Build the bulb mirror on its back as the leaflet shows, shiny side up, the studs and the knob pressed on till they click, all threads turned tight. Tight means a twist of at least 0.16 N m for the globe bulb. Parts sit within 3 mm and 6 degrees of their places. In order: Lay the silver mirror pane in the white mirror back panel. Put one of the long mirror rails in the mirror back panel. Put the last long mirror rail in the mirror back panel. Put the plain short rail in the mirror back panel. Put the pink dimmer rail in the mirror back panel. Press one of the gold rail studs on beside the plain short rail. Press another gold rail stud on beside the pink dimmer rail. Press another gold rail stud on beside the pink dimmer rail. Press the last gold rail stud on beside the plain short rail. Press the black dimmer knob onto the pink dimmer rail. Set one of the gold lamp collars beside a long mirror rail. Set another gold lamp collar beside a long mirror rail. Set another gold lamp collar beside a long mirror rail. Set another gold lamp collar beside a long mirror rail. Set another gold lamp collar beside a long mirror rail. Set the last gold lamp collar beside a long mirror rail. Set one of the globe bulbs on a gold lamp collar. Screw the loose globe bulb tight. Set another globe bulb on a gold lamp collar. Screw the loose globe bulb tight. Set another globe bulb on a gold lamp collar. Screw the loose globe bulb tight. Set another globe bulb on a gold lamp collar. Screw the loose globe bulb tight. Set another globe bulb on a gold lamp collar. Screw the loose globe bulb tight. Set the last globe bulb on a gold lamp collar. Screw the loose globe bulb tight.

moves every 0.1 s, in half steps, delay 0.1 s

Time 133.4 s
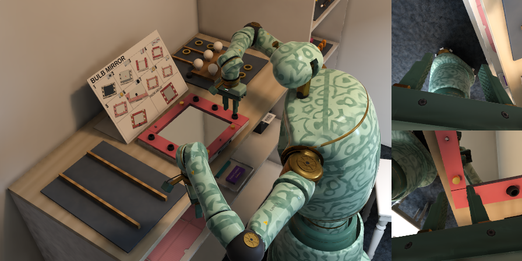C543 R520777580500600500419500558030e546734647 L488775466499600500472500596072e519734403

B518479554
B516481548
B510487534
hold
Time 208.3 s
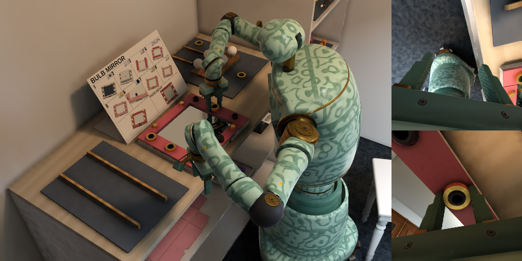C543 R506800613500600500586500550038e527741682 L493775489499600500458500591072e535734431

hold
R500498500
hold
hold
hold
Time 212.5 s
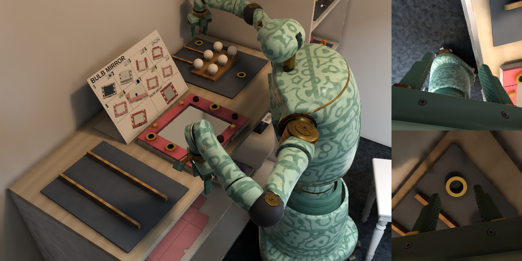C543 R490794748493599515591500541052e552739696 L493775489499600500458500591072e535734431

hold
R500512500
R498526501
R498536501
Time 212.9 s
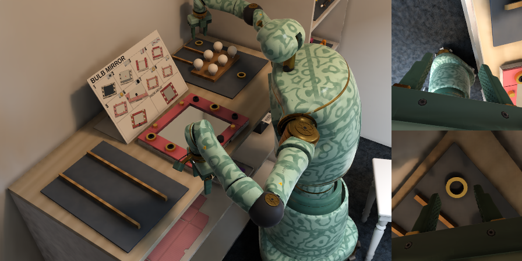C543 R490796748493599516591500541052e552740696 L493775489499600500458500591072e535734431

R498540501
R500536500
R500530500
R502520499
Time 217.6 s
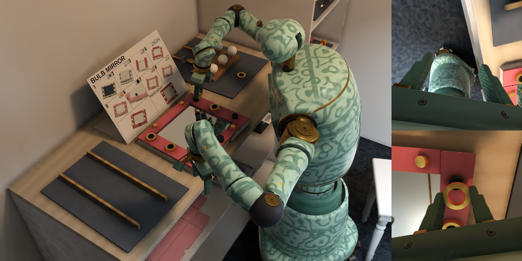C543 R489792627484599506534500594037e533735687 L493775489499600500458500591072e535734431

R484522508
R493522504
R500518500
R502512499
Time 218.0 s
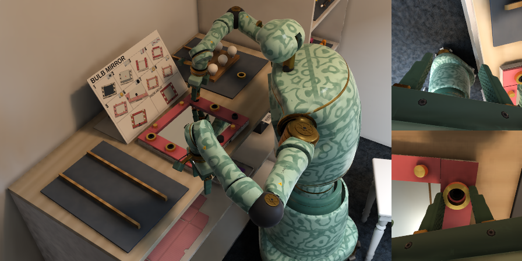C543 R486796628485599506534500594037e532737686 L493775489499600500458500591072e535734431

R502508499
hold
hold
hold
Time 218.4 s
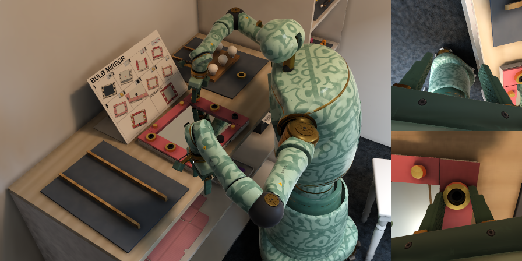C543 R486798628484599506534500594037e532738686 L493775489499600500458500591072e535734431

R500504500
R500510500
R500512500
R500508500
hold
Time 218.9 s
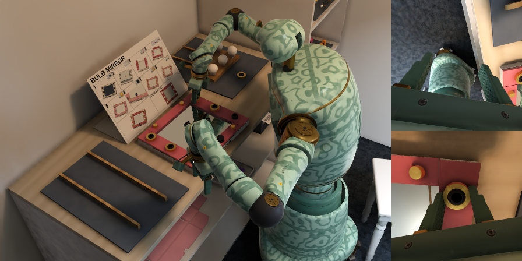C543 R486800628484599506534500594037e532739686 L493775489499600500458500591072e535734431

hold
R500500500
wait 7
R500500500500500500515
hold
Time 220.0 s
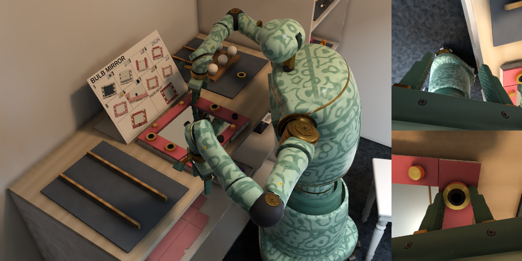C543 R486800628484599506534500594040e532739686 L493775489499600500458500591072e535734431

R502502499
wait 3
R503498501
R503480501498500497500
R503458498496500493500
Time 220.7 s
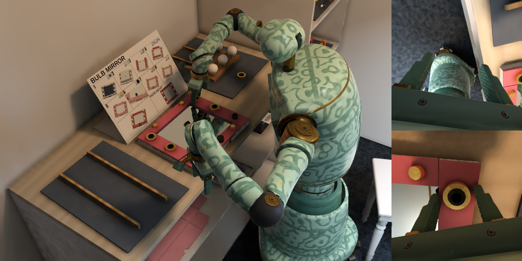C543 R486799628485599506534500594052e532739686 L493775489499600500458500591072e535734431

R505432497494500487500
R505416497493500481500
R505424497494500483500
R505442497494500487500
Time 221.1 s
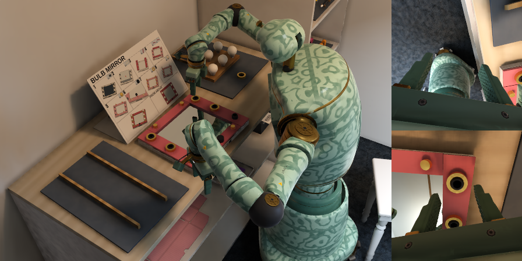C543 R487785627495600501534500594052e532733686 L493775489499600500458500591072e535734431

R504462500
R503478501
R500492500499500498500
hold
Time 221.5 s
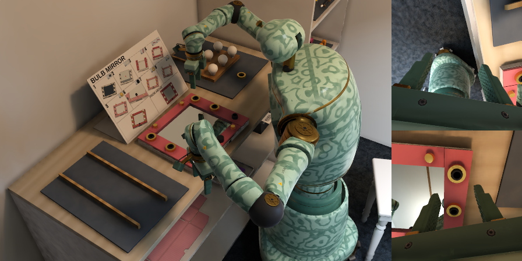C543 R488778627499600500534501594052e532729685 L493775489499600500458500591072e535734431

hold
hold
B500501499
B498507496
B494517490
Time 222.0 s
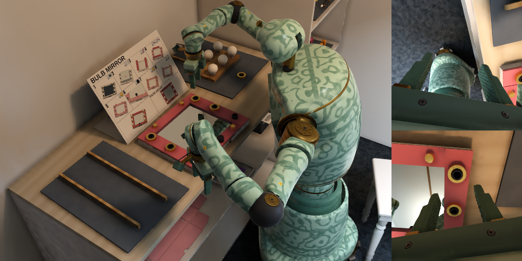C543 R487778627500600499534501594052e532729685 L493775489499600500458500591072e535734431

R502496496 B490527483
B488537477
B486543473
B485546470
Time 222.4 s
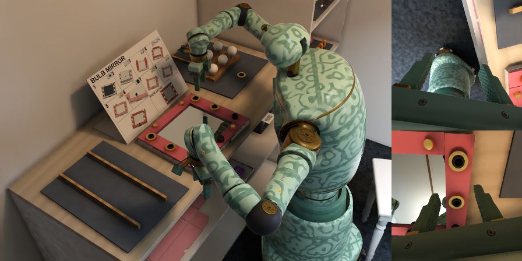C543 R494778622500600499538501592052e540729677 L492775483499600500462500593072e532734424

B485547470
B486545473
B487539476
B490530481
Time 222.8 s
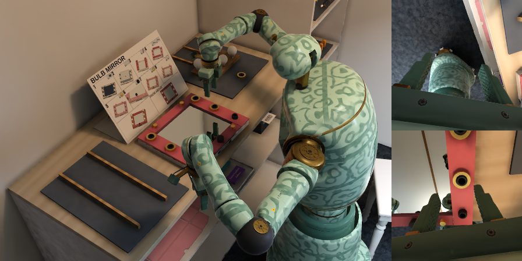C543 R504778611500600499546501589052e555729662 L491775473499600500470500595072e525734410

B494519488
R500502504500500500500
hold
hold
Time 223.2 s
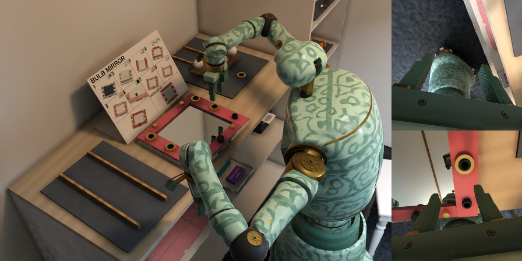C543 R508778605499600500550501587052e561729655 L489775468499600500474499597072e521734404

R502498499
hold
hold
hold
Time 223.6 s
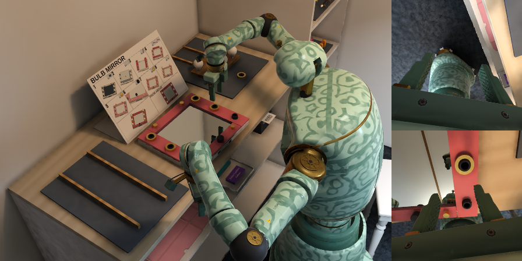C543 R508778605500600500550501587052e561729655 L490775468499600500474500596072e521734404

R509502514
R516506533
R527512558
R537518578
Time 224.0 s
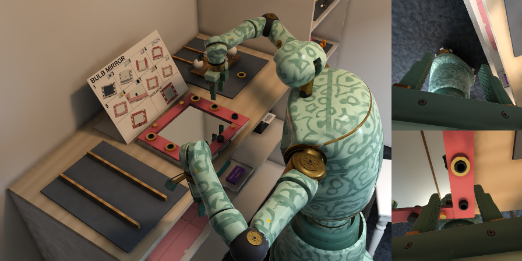C543 R509779609499600500550501587052e564730656 L489775468499600500474500596072e521734405

R544520593
R547522601
R551524607
R553524606
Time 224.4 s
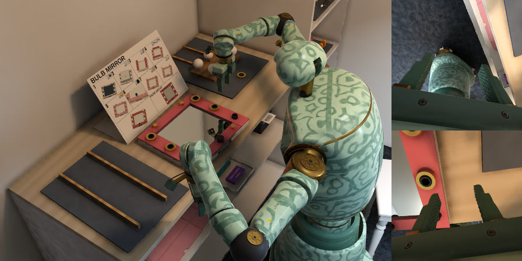C543 R518783628499600499549501587052e582734662 L489775468499600500474500596072e521734405

R552524605
R551524607
R550522606
R547522601
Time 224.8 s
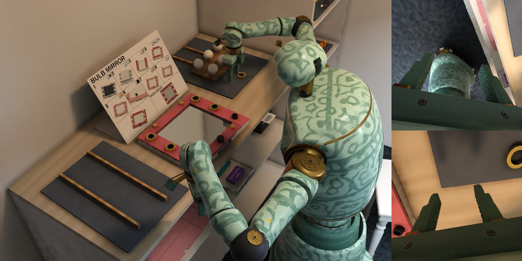C543 R528788651500600499549501587052e600739664 L490775468499600500474500596072e521734405

R541520588
R532516570
R523510547
R515506531
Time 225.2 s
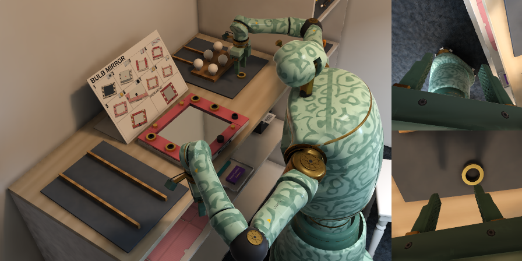C543 R537793669500600499549501587052e609742663 L490775468499600500474500596072e521734405

R508502521
R507500515
R505500508
hold
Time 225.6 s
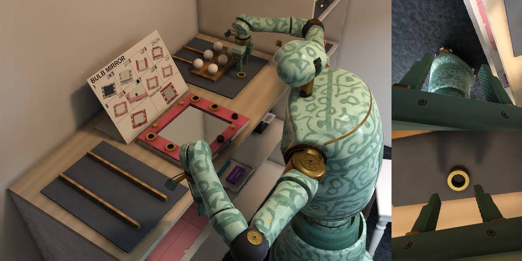C543 R539794674500600499549501587052e610742662 L490775468499600500474500596072e521734405

hold
hold
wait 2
R501500497
hold
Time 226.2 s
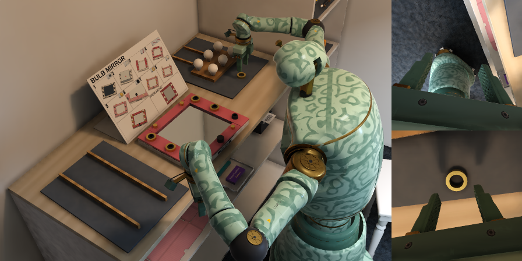C543 R539794675500600500549500587052e610742662 L490775468499600500474500596072e521734405

R499498498
hold
hold
R499512503
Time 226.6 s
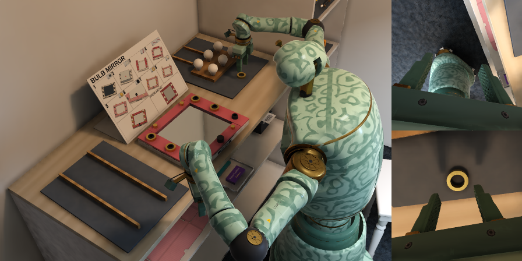C543 R539794674500600500549500587052e610742662 L490775468499600500474500596072e521734405

R498526504503500501500
R498538504
R499542503
R499538503
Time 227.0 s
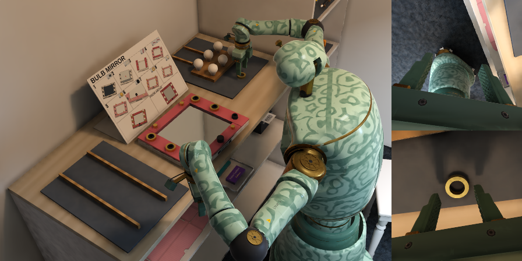C543 R538800675500600501549499587052e610742662 L490775468499600500474500596072e521734405

R500530500
R502522499
R502514499
hold
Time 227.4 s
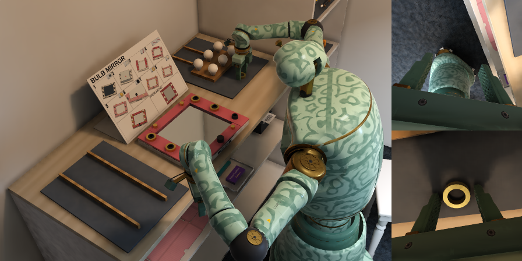C543 R538806675500600501549500587052e609743663 L490775468499600500474500596072e521734405

hold
hold
R500498500500500500460
R500498500500500500460
R500500500500500500460
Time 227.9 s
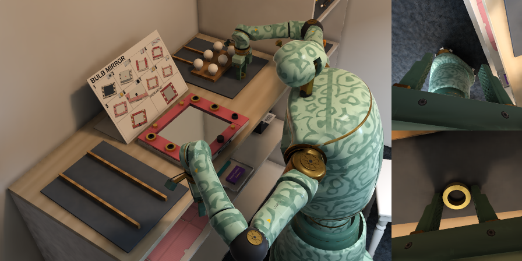C543 R538807675500600501549500587038e609743663 L490775468499600500474500596072e521734405

R503500501500500500490
R503500501500500500490
R500500500500500500490
R501490497
R501472494
R496464472
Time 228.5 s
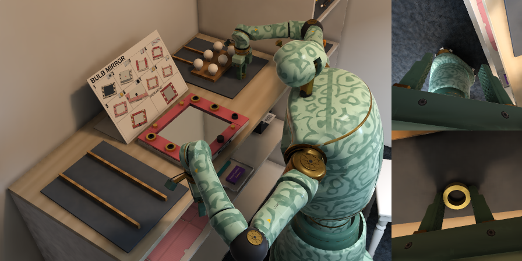C543 R538806675500600501549500587038e609743663 L490775468499600500474500596072e521734405

R491468433
R486474400
R485480382
R483484376
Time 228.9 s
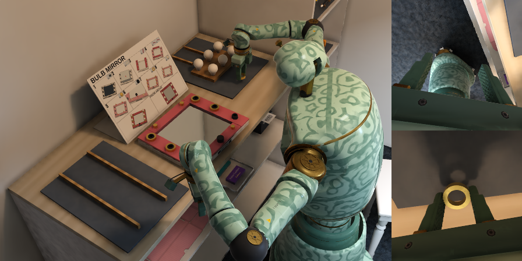C543 R537799663500600501549499587038e609742663 L490775468499600500474500596072e521734405

R481484372497500499500
R482486370e439484508
R483486371e427476504
R483484371e415474499
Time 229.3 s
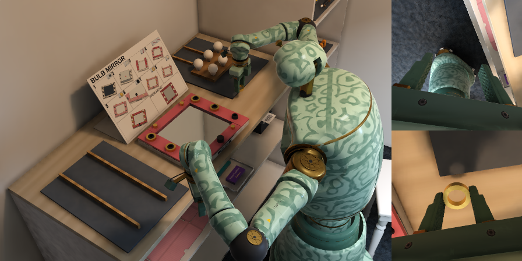C543 R533796636500600501549499587038e600741664 L489775468499600500474500596072e521734405

R483486371e401476494
R485486379
R488488394
R490490417497500499500
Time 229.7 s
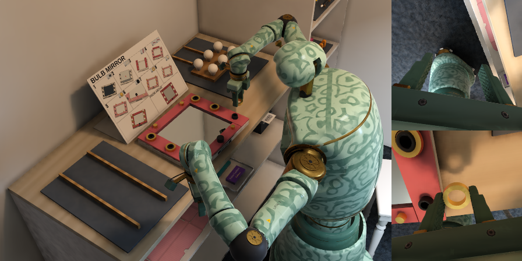C543 R530793610500600501550499587038e580735662 L489775468499600500474500596072e521735405

R493494440
R495496463
R498496478
R499498487
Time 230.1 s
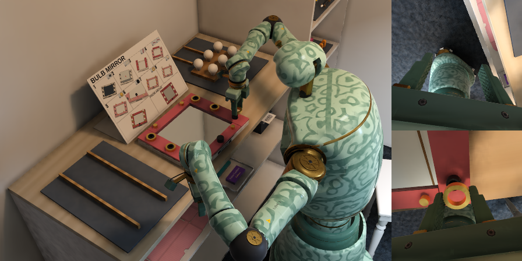C543 R528792596500600500550500587038e566734658 L489775468499600500474500596072e521734405

hold
hold
hold
R495506510
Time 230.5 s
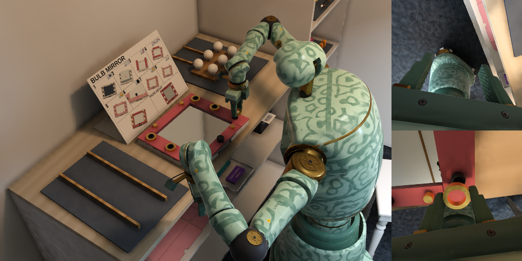C543 R528792595500600500550500587038e565734657 L489775468499600500474500596072e521734405

R490514518
R491522515
R494522506
R498518501
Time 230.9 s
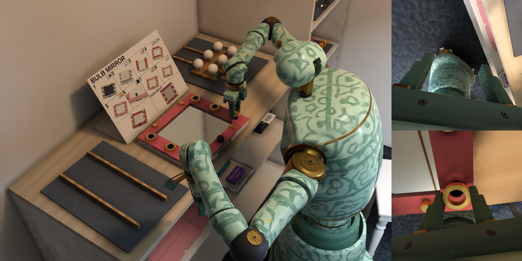C543 R526795597500600500550500587038e566735658 L490775468499600500474500596072e521734405

R500514500
hold
hold
hold
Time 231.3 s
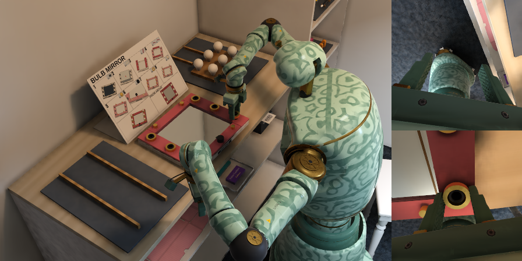C543 R526798597500600500549500587038e566737658 L489775468499600500474500596072e521734405

R503506501
R503512501
R502512499
R500508500
hold
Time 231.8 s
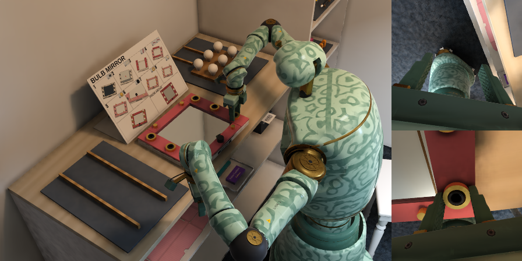C543 R526800597500600500549500587038e566738658 L489775468499600500474500596072e521734405

hold
hold
R500500500500500500514
hold
hold
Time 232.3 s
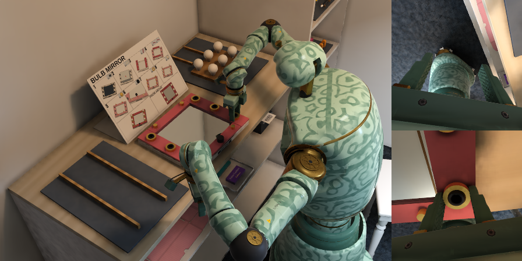C543 R526800597500600500549500587050e566738658 L490775468499600500474500596072e521734405

hold
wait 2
R501490502
R502474503
R500464526500494500500
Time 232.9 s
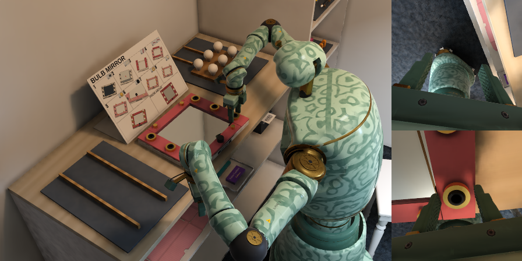C543 R526799598500600500549500587052e566738658 L489775468499600500474500596072e521734405

R497466563500486500500
R494472596500476500500
R493478613500468500500
R494482622500462500500
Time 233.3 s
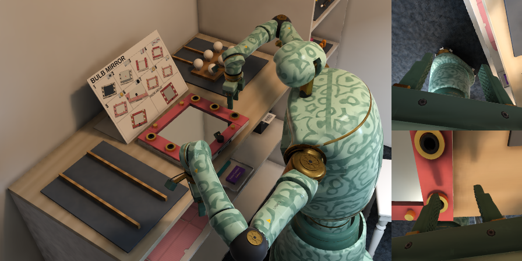C543 R525792613500600500538500593052e576735661 L490775468499600500474500596072e521734405

R493484625500456500500
R493484625501452502500e547498503
R492484626503450501500
R492484626503450501500
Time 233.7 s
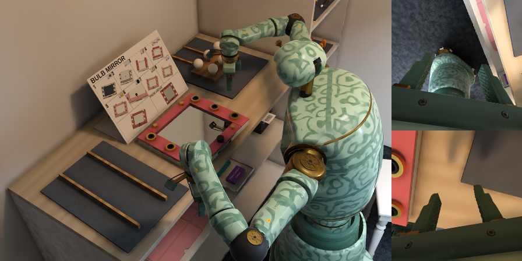C543 R523789639500600499506501600052e590736663 L489775468499600500474500596072e521734404

R493486625501450502500
R493486625501450502500
R493484625503454501500
R491484621503458501500
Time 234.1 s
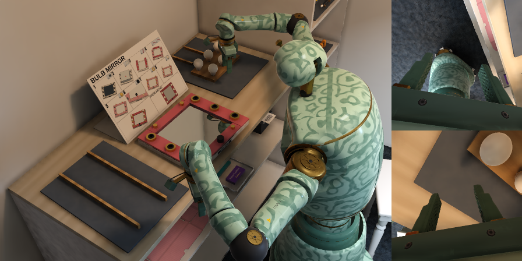C543 R521786665500600499470501595052e594736664 L490775468499600500474500596072e521734405

R492486614503464501500
R493488597503474501500
R495492574503482501500
R498496549503488501500
